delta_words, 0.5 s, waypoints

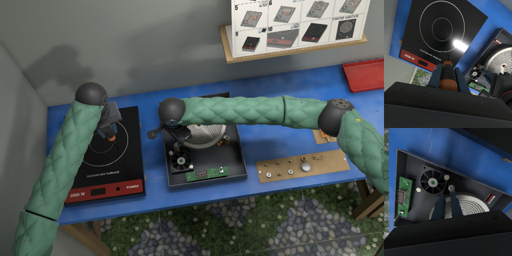R -111 1314 634, 1 100 0, -68 1 74, 14. L -324 1169 602, 0 100 0, 92 0 40, 29. Base. Camera 1415, -4 89 46, 100 5 0

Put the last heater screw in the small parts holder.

R left 10 down 4 away 4 ccw 1 L right 1 up 1 close 29 B500500500
